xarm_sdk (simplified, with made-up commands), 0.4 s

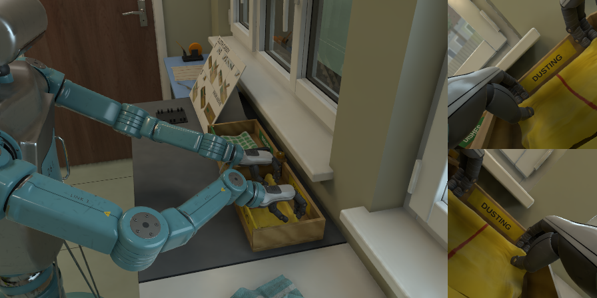R 742 -143 48, 40 -1 -91, 91 -1 40, 19, tips 15 29 125, 21 63 125, 4 63 125. L 744 23 47, 40 0 -92, -92 1 -40, 18, tips 15 -29 124, 21 -62 125, 4 -62 125. Base. Camera 393 -878 735, 19 84 -51, 97 -24 -2
right.set_servo_cartesian([741.8, -142.9, 48.1, 156.2, 0.0, 89.3])
right.set_gripper_position(165)
right.move_thumb(14.9, 29.2, 124.6)
right.move_index(21.2, 63.1, 125.2)
right.move_middle(3.7, 62.6, 125.2)
left.set_servo_cartesian([743.5, 23.1, 47.2, -156.4, -0.1, -90.4])
left.set_gripper_position(160)
left.move_thumb(14.9, -29.3, 124.2)
left.move_index(20.8, -62.4, 125.2)
left.move_middle(4.0, -62.4, 125.1)
base.move(0.0, 0.0, 0.0)

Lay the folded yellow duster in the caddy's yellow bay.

right.set_servo_cartesian([702.4, -142.5, 104.7, 164.6, 0.0, 89.3])
right.set_gripper_position(153)
right.move_thumb(14.9, 30.7, 124.4)
right.move_index(21.1, 63.1, 125.4)
right.move_middle(3.7, 62.7, 125.1)
left.set_servo_cartesian([704.1, 23.5, 104.6, -164.3, -0.1, -90.5])
left.set_gripper_position(149)
left.move_thumb(14.9, -30.1, 124.4)
left.move_index(20.8, -62.6, 125.2)
left.move_middle(4.0, -62.3, 125.0)
